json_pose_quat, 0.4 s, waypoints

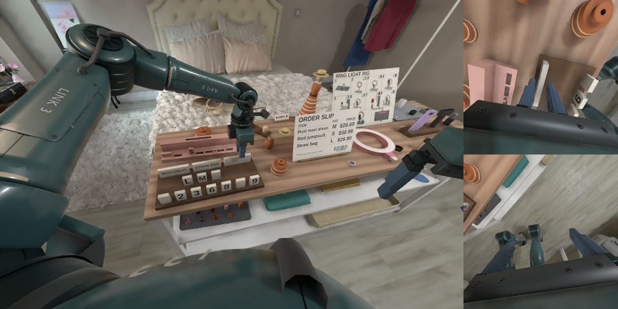R 338 -243 903, 0 0 -100, 0 -100 0, 110. L 533 120 737, 0 0 -100, -86 -51 0, 24. Base. Head 17 44. Camera 108 24 1144, 69 21 -70, 29 -96 0
{"right": {"position": [0.338, -0.243, 0.903], "rotation": [0.000, -1.000, 0.000, 0.000], "gripper": 0.110}, "left": {"position": [0.533, 0.120, 0.737], "rotation": [0.001, -0.870, 0.493, -0.002], "gripper": 0.024}, "base": [0.000, 0.000, 0.000], "head": [0.297, 0.769]}

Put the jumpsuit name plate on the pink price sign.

{"left": {"position": [0.531, 0.121, 0.705], "rotation": [0.001, -0.872, 0.490, -0.002]}}
